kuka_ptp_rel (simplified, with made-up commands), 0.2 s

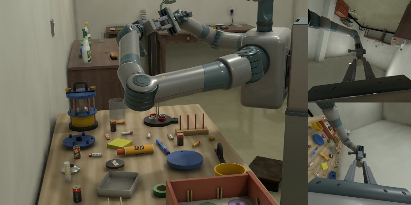R joints 80 47 -58 118 -44 31 -98, 516 -2 440, 0 100 0, 46 0 89, 24. L joints 80 52 -58 118 144 -34 -16, 517 41 439, 0 -100 0, 89 0 -46, 25. Torso joints 618. Base. Camera -218 1816 688, 37 -88 -30, -92 -38 -3

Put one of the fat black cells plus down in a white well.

R: GRIP(0.3)
L: PTP_REL {A1 0.03, A2 0.00, A3 -0.02, A4 0.00, A5 0.02, A6 -0.01, A7 0.07}
L: GRIP(47.5)
